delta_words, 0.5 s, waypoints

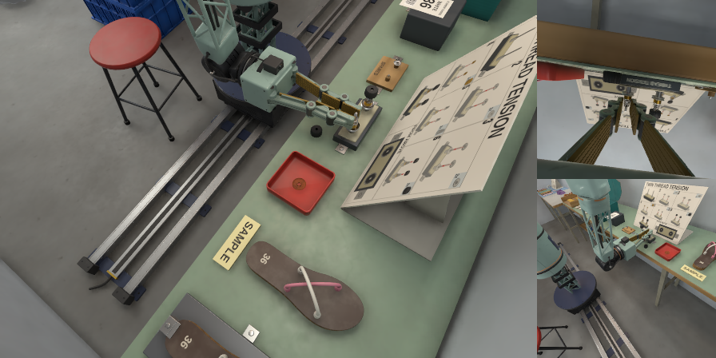R 129 551 437, 83 0 -56, 56 1 83, 18. Camera 1381, -6 89 46, 100 7 0

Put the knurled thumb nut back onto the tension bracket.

R left 1 down 1 away 1 tipaway 0 open 11
